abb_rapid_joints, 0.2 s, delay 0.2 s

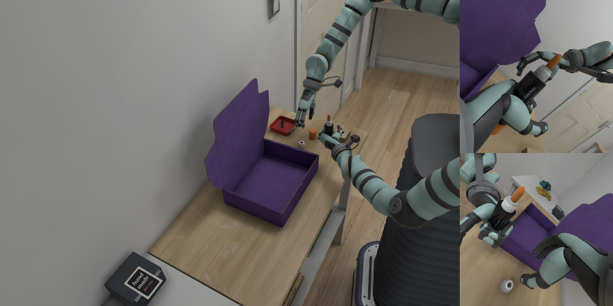R joints 90 52 -125 88 -11 17 91, 487 -179 908, -2 1 -100, 41 91 0, 42, tips 12 12 104, 18 66 105, 3 67 105. L joints 30 6 -65 65 36 21 77, 397 -179 900, -8 -100 4, -99 9 6, 1, tips 5 -16 104, 16 -30 61, 5 -29 60. Torso joints 343. Base. Camera 345 846 1723, 30 -67 -67, -95 -30 -12
T_ROB_R: MoveAbsJ [90.0,51.9,-125.5,88.1,-11.3,16.9,91.4], vmax, fine, tool0;
T_ROB_R: g_MoveTo 41.7;
T_ROB_R: Set_thumb [12.3,12.3,104.3];
T_ROB_R: Set_index [17.9,66.4,104.9];
T_ROB_R: Set_middle [3.1,66.8,105.1];
T_ROB_L: MoveAbsJ [29.6,5.8,-64.6,65.3,35.9,20.5,76.6], vmax, fine, tool0;
T_ROB_L: g_MoveTo 1.1;
T_ROB_L: Set_thumb [5.0,-16.0,104.0];
T_ROB_L: Set_index [16.4,-30.2,61.3];
T_ROB_L: Set_middle [4.7,-29.2,60.4];
Set_torso [342.5];
Set_base [0.0,0.0,0.0];

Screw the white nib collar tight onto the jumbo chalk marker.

T_ROB_R: MoveAbsJ [76.7,46.5,-118.8,73.9,-12.4,19.4,83.9], vmax, fine, tool0;
T_ROB_R: g_MoveTo 41.6;
T_ROB_R: Set_thumb [12.5,12.4,104.3];
T_ROB_R: Set_index [17.9,65.7,104.9];
T_ROB_R: Set_middle [3.2,66.9,105.1];
T_ROB_L: MoveAbsJ [29.6,5.9,-64.6,65.4,35.9,20.5,76.6], vmax, fine, tool0;
T_ROB_L: g_MoveTo 3.2;
T_ROB_L: Set_thumb [5.0,-16.5,104.1];
T_ROB_L: Set_index [16.5,-32.3,56.0];
T_ROB_L: Set_middle [4.8,-32.1,53.1];
Set_base [-0.1,0.2,0.0];
